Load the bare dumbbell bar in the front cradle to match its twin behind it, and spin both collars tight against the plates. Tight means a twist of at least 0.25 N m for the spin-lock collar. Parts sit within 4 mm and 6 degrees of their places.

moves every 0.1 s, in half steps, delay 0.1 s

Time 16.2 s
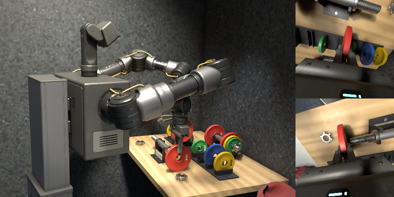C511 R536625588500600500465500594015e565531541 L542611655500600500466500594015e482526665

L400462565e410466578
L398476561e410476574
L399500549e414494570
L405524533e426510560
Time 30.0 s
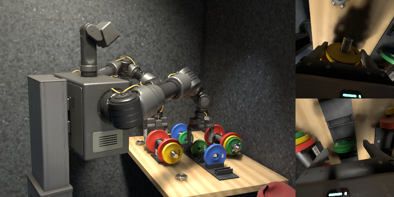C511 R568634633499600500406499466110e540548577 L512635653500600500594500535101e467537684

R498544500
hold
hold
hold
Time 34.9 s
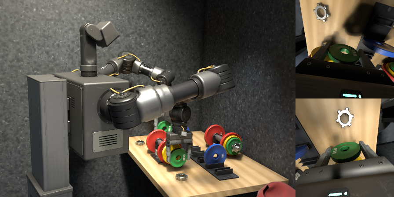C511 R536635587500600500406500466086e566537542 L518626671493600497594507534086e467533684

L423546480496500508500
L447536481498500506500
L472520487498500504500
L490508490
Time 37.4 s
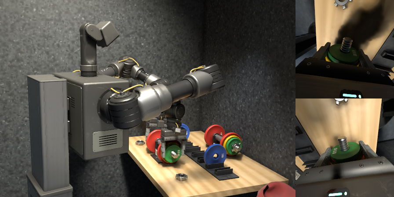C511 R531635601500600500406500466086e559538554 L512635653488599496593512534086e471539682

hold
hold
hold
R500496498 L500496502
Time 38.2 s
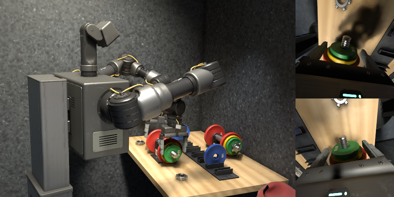C511 R532627599500600502406500465096e560533550 L513625655489599496593512534093e469532681

R514462440534496515500 L491430522506462496500e462440503
R518512421555496523500 L483460526512428494500e458458511
R520548409567496528500 L475486529516402492500e455484523
R520554407567496528500 L473494533518396490500
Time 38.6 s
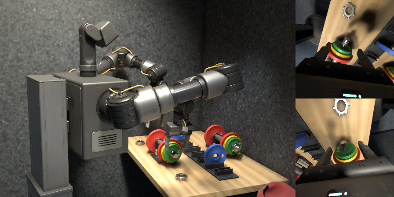C511 R535626586487594532407500463082e575541515 L510616660494600499573505568082e461524683

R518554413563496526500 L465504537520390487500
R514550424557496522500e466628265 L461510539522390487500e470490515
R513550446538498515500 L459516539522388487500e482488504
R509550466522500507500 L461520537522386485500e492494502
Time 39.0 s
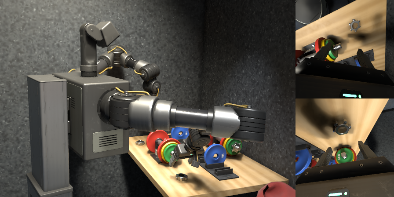C511 R538636571473573563408500461082e572566470 L503617667499599511507489599082e455523687

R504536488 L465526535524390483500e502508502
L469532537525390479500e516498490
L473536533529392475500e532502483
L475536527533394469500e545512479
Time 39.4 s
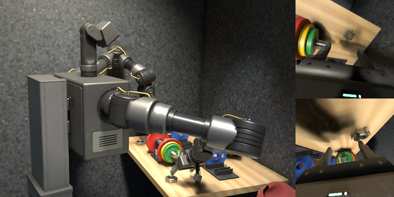C511 R538640570472571565408500461082e571570467 L496623674499596527437478574082e457524686

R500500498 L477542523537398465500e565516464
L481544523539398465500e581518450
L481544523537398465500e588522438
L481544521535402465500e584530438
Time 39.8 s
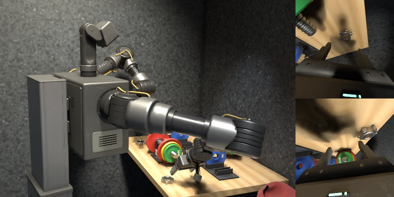C511 R538640569472571565408500461082e571570467 L492631678494587548402487511082e471528678

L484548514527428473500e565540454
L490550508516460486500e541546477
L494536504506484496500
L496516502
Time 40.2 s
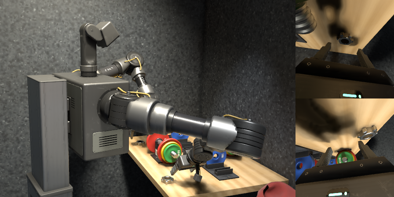C511 R538640569472571565408500461082e571570467 L490640681486582556403500476082e480535672

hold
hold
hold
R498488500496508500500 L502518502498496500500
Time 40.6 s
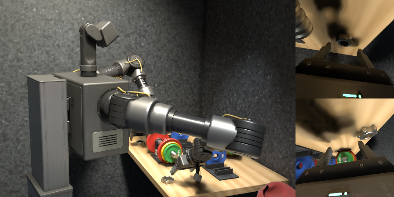C511 R538640569472571565408500461082e571570467 L490640680486582556403500476082e481536671

R494478500488518502500 L504534504498492500500
R494480498474540505500 L502534504
R496492496462560505500 L502518502500498500460
R496500494456570505500 L500506502500500498460
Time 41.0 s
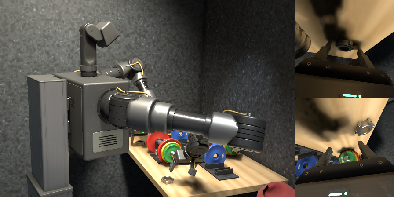C511 R537638569485580559401493484082e574565474 L490646681484582555404499473082e482540672

R494502492456570505500e533416669 L500502500500500498460
R492504492456570505500e513396694 L498500502500500500460
R492502488454572505500e490392708 L500482500500500500460
R492502486452576505500e465398701 L498460500500500500490
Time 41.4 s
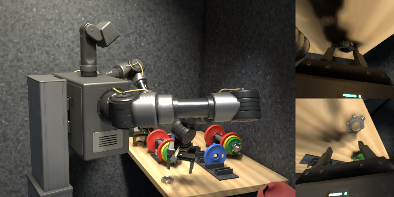C511 R536638567504593536406491533082e577547508 L490645681484582555404500473055e481540672

R488500484450580505500 L502448498492496500490
R483502480444588506500 L506458490472488503490
R481498480446596501500 L514472484446478503500
R482498484458600489500 L519488475424470504500
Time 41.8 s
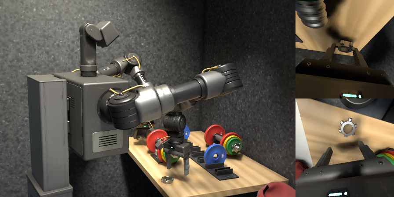C511 R533638564510599497440509580082e567534538 L491637679480590539406493466055e472532678

R482496488471600473500 L525496469410466504500e412534578
R484496490483598458500e425492612 L531494463404462503500
R486494490489598448500e405480615 L533490463402460503500
R486494490490598444500e403486605 L535488465404462503500
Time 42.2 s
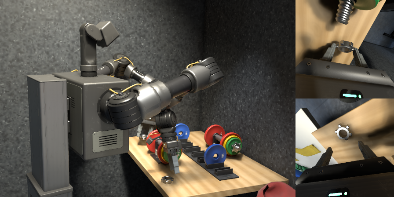C511 R530637562523593472506528596082e553532560 L497636673475593474417466457055e459540690

R486494490490598442500e416506586 L535488467404462505500
R484496488490600442500e436528568 L537486473404462505500
R484498488490598444500 L538488481412466504500
R486498488491594446500e467534537 L534490483434474502500e530572483
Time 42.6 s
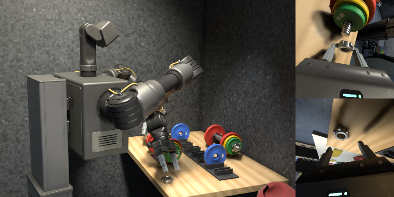C511 R527636560530579447573517567082e539535574 L504633668486558420428439468055e464556689

R486506490493578454500e467522531 L522496485460484501500
R484520492495550470500e475524525 L508498488
R486526496498524486500
R492518498500508496500 L500498498
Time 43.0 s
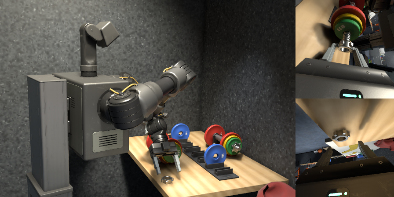C511 R524639559523571433594500534082e534540579 L506633666492543410430433474055e466562689

hold
hold
hold
R498518500500498500500
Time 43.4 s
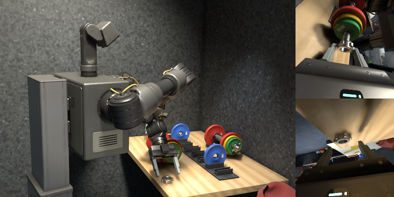C511 R524640559523571433595500533082e534541579 L507633666492543410430433474055e466562689

R498534500500496500500
R498536500 L500500500498500500500
R500520500500498500460
R500506500500500500460
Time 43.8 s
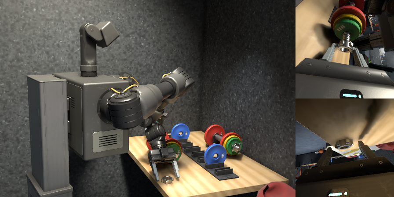C511 R524646559524571434594500534082e533546581 L507633666492542410430433475055e466563688

R500500500500500500460 L500498498
hold
R500500498500500500460
R500500498500500500460
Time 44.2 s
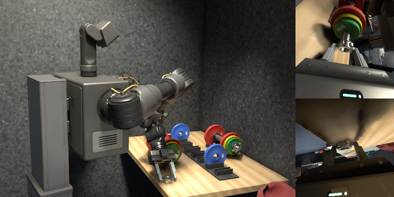C511 R524646559524571434594500534055e533546581 L507633666492542410430433475055e466563688

R500496500500500500490
R502472502500500500490
R506448504504502504490
R510452514524508517500
R513472526547516533500e603430393
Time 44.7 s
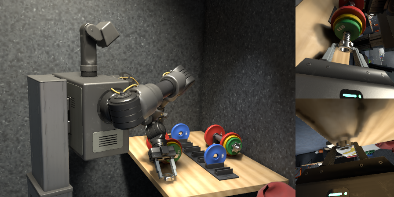C511 R524640560523573435594501534055e538538576 L507633666492542410430433475055e466563688

R517490538565522546500e640446342
R523496545575524554500e649478304
R525496553582526558500e644512272
R526492557584526560500e618546263
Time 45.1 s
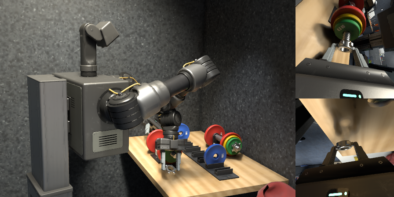C511 R528638568489595472595518524055e565532541 L507633666492542410430433475055e466563688

R526488557584526558500
R528484557584526558500
R527482553577526554500
R525482549569522548500e508610362
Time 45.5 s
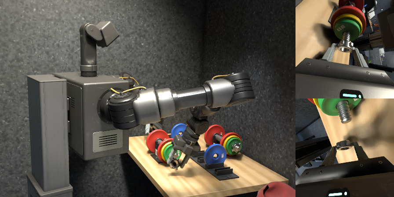C511 R533635579453584528588541525055e577550500 L507633666492542410430433475055e466563688

R515488544549516533500e500576426
R505496538526508517500 L498500502500500500500
R497500526
hold
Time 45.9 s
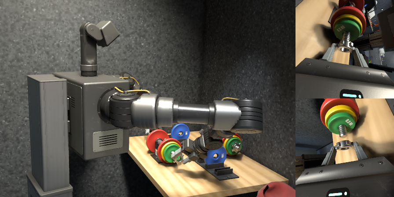C511 R535633586442561554581550530055e577561492 L507633666492542410430433475055e466563688

hold
R500500498
hold
hold
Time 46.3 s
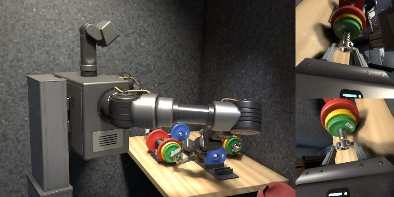C511 R535633587442561554581550530055e577561492 L507633666492542410430433475055e466562688

hold
R500500502
L500498498
hold
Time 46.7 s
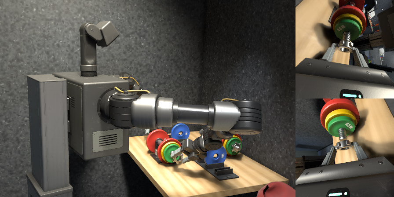C511 R535633588442561554581550530055e577561493 L507633666492542410430433475055e466562688

hold
hold
R498498504 L498500500
R496498508 L498502498
R494498512 L498502494
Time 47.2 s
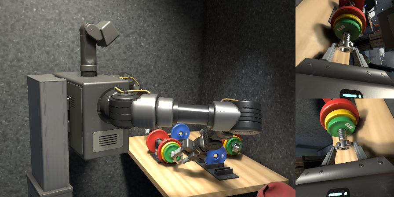C511 R535633588442561554581550530055e577561493 L507633666492542410430433475055e466563688

R492498516 L502502490
R493498520 L504500486
R493500520 L506498482
R494500512 L507498480
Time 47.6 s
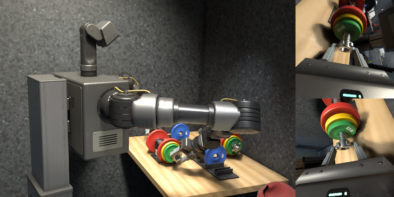C511 R534633592442561554581550530055e578562497 L507633664492542410430433475055e465563689

L505498480
R500498500502500500500 L504498486
L500500494
hold
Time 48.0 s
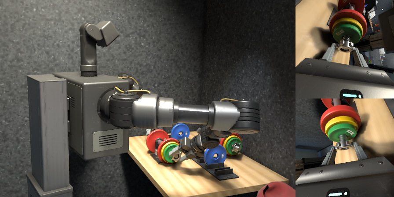C511 R533633593442561554581550530055e578562497 L508633661492543410430433475055e465564689

hold
R498498500493500522500 L500502496502500492500
R498498498485500540517 L500502494506500484517
R498498498487500536500 L500502496506500486500
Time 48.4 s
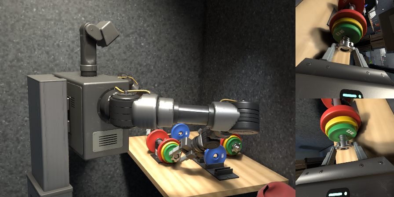C511 R533633593435556551574561527055e578564498 L508633661494545411427437473055e462564691

hold
L502498498
R500500500498500498500 L500498500502500498500
R498500500492496482500 L500500500520506495500
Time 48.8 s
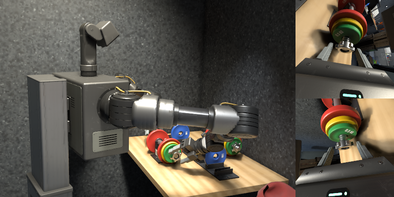C511 R533633592431553550570567526072e578566499 L508633660495546411425440473072e460564692

R498500500483488462500 L498500502540514493500
R498496500472482443500e496392582 L498496500562524490500
R500496496466480431500 L496496502574528490500
R504492496464478425500 L500492506580530488500
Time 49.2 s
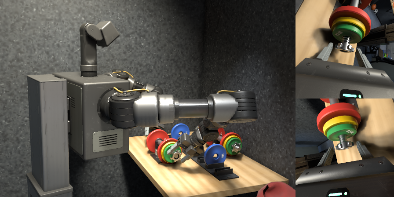C511 R533633592449579533586545524072e577549512 L508633660488574434418456464072e458555693

R506492496464476425500 L502492510582530488500
R506488498464478427500e424388652 L504488510578528488500
R506488498468480433489e412406646 L504488510572526490489
R500490496479488457500 L508490508546516493500
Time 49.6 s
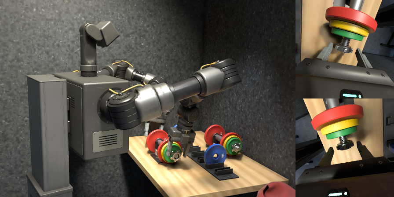C511 R534631592491599508594506532072e564528540 L509631662487598483408482464072e462541689

R494494496 L510494506
R496498496
R498500498500500500500 L506500500500500502500
hold
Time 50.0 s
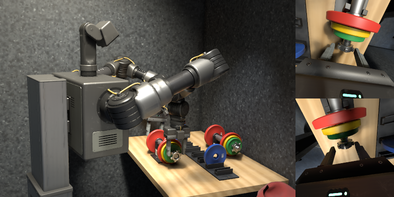C511 R534630591499600503594500534061e560525545 L510631663488599491407486466061e464539687

hold
hold
hold
hold
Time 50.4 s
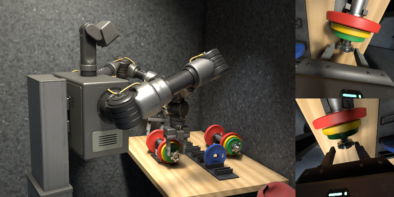C511 R534630591499600504594499534061e560524545 L510631663488599491407486466061e464539687

hold
hold
R498500498
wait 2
R496510498 L500510502
R492524500 L500518506
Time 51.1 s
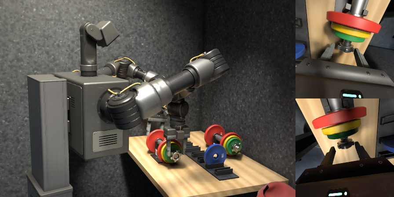C511 R534630591499600504594499534062e560525545 L510631663488599491407486466061e465539687

R490554500498498502497 L502518506
R490576502
R504562508
R518522512 L500506500502500498500
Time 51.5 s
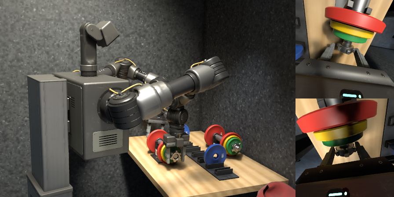C511 R534641592498600503594500534059e561534549 L510633664487599491407485466062e465541687

R520468507e498472488 L498536496502500498497
R512432502e491442478 L494566492
R494440496e492450482 L484558490500500500497
R478478491e494480496 L476520489
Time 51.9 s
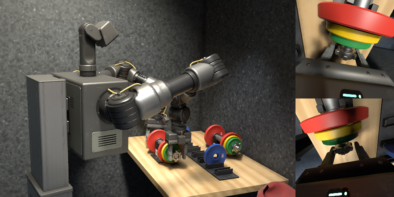C511 R535633592499600503594500535059e560527546 L508642662488599492407486466059e466547688

R476534495e498522518 L482464494
R486566500 L496430500
R500560504 L512436506
R514522508 L520476509
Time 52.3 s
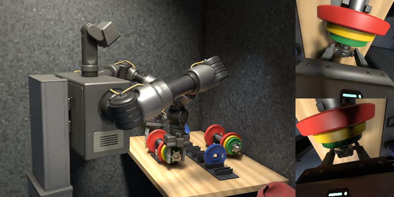C511 R534642592499600503594500534059e561534549 L508634662488599492407486466059e464541688

R518466508 L514532504
R510434502 L502568496e516542498
R494442496 L488560490e498532508
R482478490 L478522489e486504510
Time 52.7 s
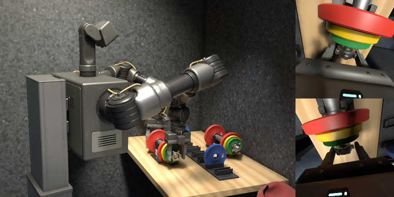C511 R535633593499600503594500535059e560528547 L508642662488599492407486466059e466547687

R478534493502500502500 L484466492
R488566500e507550520 L496430500
R500562506502500502500 L512438506
R514524508 L522476509
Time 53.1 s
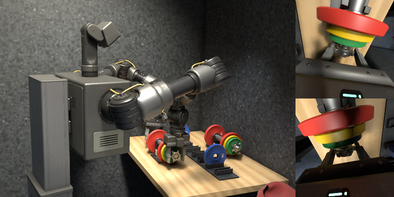C511 R534642593498600504594500534059e561534549 L509634662488599492407486466059e464541688

R516466508 L514532504498500498500
R510432500 L504568496
R494442496 L488562490498500498500
R482478490 L478520489
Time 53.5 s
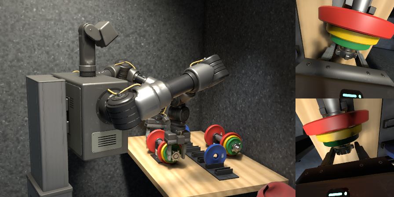C511 R534633593499600505594500534059e561528546 L508642661488599491407486466059e465547688

R480532493500500502500e500520514 L486466494
R488564500502500502500e507546520 L498430500
R502558508 L510440506
R514522510 L522478509
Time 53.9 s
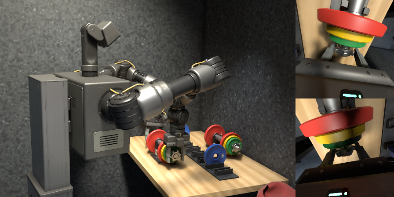C511 R533641593498600506594500534059e561534549 L509634661489599491407486466059e463541688

R518466508 L514532504498500500500
R510434500 L504566494
R494442494 L490558490498498498500
R482478490 L478520489
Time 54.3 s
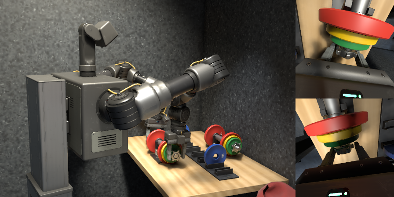C511 R534633594498600506594500534059e561528545 L508642661488599489407485466059e465547688

R480534495502500500500 L486464494500500498500e480472509
R488568502 L498432500e488448498
R500560508502498502500 L510442508
R512524510 L520478509
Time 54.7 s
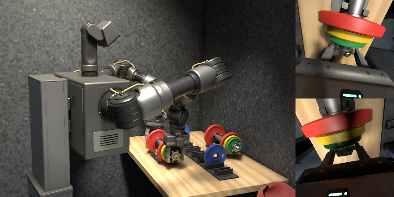C511 R533642594498600507594500534059e562535548 L509634661489599489407486466059e463541688

R518466508e500472484 L514532502498500500500
R512434500e493446478 L504568492498500498500
R496442492e492448482 L490562488
R482478488 L482522488
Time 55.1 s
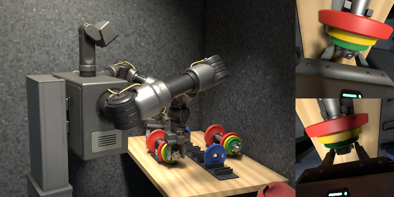C511 R534633594498600507594500535059e561528545 L509642660489599488407486466059e465547688

R478534495502502502500 L486466494
R486566504 L498430502
R500560508 L510440508
R512522510500498502500 L518478510
